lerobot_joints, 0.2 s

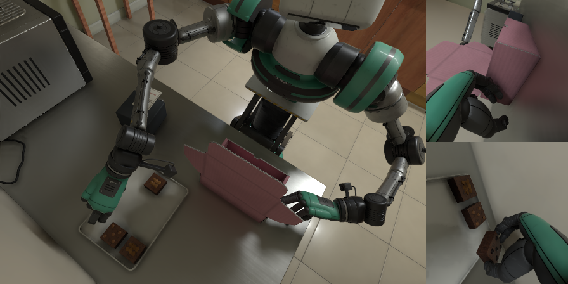R joints 100 27 -91 65 55 -62 16, 730 -178 973, 18 -43 -88, 93 38 1, 42, tips 15 19 124, 24 77 125, 6 74 125, -10 42 57, -22 41 52. L joints -8 50 16 122 108 -51 -88, 460 223 935, 63 -33 -70, -4 89 -46, 30, tips 15 -24 124, 24 -69 125, 6 -69 125, -10 -40 66, -22 -39 60. Torso joints 225. Base. Camera 731 106 1586, -45 -24 -86, -58 81 8
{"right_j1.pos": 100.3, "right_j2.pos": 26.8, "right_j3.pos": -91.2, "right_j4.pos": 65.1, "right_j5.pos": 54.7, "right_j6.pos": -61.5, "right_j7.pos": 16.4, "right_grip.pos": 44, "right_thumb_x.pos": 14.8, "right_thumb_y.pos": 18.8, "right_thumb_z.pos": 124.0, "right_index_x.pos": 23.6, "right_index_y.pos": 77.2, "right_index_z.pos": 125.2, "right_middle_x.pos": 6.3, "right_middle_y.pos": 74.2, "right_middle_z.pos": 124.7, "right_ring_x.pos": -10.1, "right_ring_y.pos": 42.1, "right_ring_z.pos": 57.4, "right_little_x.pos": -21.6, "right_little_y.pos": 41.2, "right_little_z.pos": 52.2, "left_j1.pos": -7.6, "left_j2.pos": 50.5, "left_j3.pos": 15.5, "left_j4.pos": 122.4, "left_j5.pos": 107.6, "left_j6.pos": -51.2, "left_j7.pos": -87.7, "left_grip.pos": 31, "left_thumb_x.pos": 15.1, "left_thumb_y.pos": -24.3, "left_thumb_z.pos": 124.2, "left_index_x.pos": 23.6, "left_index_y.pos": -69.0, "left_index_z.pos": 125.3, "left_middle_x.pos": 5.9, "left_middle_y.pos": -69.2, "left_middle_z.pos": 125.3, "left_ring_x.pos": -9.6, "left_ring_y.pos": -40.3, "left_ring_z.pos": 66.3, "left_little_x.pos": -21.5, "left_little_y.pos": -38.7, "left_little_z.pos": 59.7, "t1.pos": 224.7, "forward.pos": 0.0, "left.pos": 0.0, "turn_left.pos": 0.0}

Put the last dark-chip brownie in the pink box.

{"right_j1.pos": 100.1, "right_j2.pos": 35.1, "right_j3.pos": -89.8, "right_j4.pos": 76.6, "right_j5.pos": 57.3, "right_j6.pos": -58.1, "right_j7.pos": 8.9, "right_grip.pos": 28, "right_thumb_x.pos": 15.5, "right_thumb_y.pos": 25.0, "right_thumb_z.pos": 123.2, "right_index_x.pos": 23.3, "right_index_y.pos": 72.8, "right_index_z.pos": 124.8, "right_middle_x.pos": 6.3, "right_middle_y.pos": 72.9, "right_middle_z.pos": 124.6, "right_ring_x.pos": -10.5, "right_ring_y.pos": 41.5, "right_ring_z.pos": 57.9, "right_little_x.pos": -21.2, "right_little_y.pos": 41.3, "right_little_z.pos": 52.2, "left_j1.pos": -7.6, "left_j2.pos": 50.5, "left_j3.pos": 15.5, "left_j4.pos": 122.4, "left_j5.pos": 107.5, "left_j6.pos": -51.2, "left_j7.pos": -87.7, "left_grip.pos": 31, "left_thumb_x.pos": 14.9, "left_thumb_y.pos": -24.4, "left_thumb_z.pos": 124.2, "left_index_x.pos": 23.6, "left_index_y.pos": -68.9, "left_index_z.pos": 125.3, "left_middle_x.pos": 5.9, "left_middle_y.pos": -69.2, "left_middle_z.pos": 125.4, "left_ring_x.pos": -9.6, "left_ring_y.pos": -40.4, "left_ring_z.pos": 65.9, "left_little_x.pos": -21.4, "left_little_y.pos": -38.7, "left_little_z.pos": 59.8, "t1.pos": 224.7, "forward.pos": 0.1, "left.pos": 0.1, "turn_left.pos": 0.0}
